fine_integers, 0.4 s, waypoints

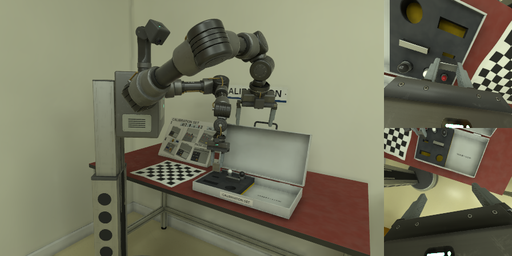R 499 -275 401, 3 34 -94, 100 -9 0, 110. L 418 78 116, -6 -9 -99, -88 48 1, 40. Base. Camera 231 -1227 553, 4 98 -19, 100 -3 3
49932,-27494,40112,-21290,-19442,-3702,11000,41753,7784,11604,15503,-26233,751,3951,0,0,0

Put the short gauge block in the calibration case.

49918,-27471,40131,-21290,-19440,-3702,11000,41348,7807,9380,14121,-27044,764,2867,-1,0,0
